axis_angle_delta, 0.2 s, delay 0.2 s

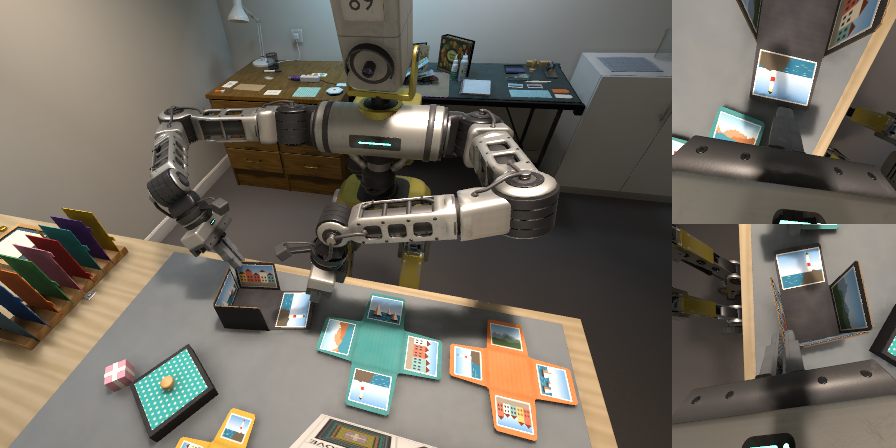R 377 -263 93, 6 48 -87, 98 15 15, 6. L 403 -72 56, 9 -26 -96, -99 -15 -5, 0. Base. Camera 771 114 634, -70 -24 -68, -26 96 -7

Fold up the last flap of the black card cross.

right position: 0.0 0.0 0.0; rotation: -0.25 -0.89 0.39 0.4; gripper: 0.0
left position: 0.9 0.8 -3.1; rotation: 0.84 0.52 0.12 6.5
base: 0.0 0.0 0.0
